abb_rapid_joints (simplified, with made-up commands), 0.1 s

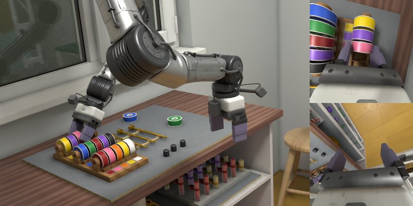R joints 23 29 -74 95 31 -76 26, 329 -118 147, 0 0 -100, 64 -77 1, 94. L joints -14 28 -95 83 11 -21 -41, -176 37 66, -33 -55 -77, -86 52 0, 53. Torso joints 697. Camera 453 -1286 628, -25 92 -31, 97 23 -10
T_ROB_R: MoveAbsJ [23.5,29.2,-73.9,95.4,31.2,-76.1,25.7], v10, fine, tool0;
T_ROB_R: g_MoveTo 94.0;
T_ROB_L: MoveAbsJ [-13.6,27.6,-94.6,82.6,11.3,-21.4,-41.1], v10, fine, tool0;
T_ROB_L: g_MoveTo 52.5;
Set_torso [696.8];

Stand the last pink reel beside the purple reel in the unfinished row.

T_ROB_L: MoveAbsJ [-13.4,27.1,-94.8,81.5,11.6,-20.8,-41.2], v50, fine, tool0;
T_ROB_L: g_MoveTo 46.8;
